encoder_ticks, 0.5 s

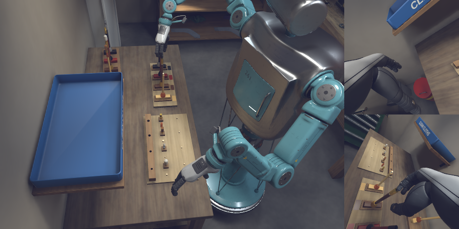R joints 33 112 -59 112 141 -35 -67, 321 -465 244, 0 0 -100, 75 66 0, 35, tips 15 22 124, 24 72 126, 7 72 125. L joints 43 17 -10 108 18 -106 15, 537 247 292, 0 0 -100, -100 0 0, 96, tips 15 12 123, 21 -106 124, 4 -106 125. Torso joints 394. Base. Camera 782 552 1104, -30 -56 -77, -90 43 4
2429,3325,1380,3319,3648,1649,1283,35,15,22,124,24,72,126,7,72,125,2535,2241,1934,3272,2250,842,2216,96,15,12,123,21,-106,124,4,-106,125,394,0,0,2048

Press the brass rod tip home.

2430,3309,1360,3310,3646,1661,1267,36,15,22,125,24,72,126,7,73,125,2537,2240,1932,3271,2248,842,2217,96,15,12,123,21,-106,124,4,-106,125,394,0,0,2048
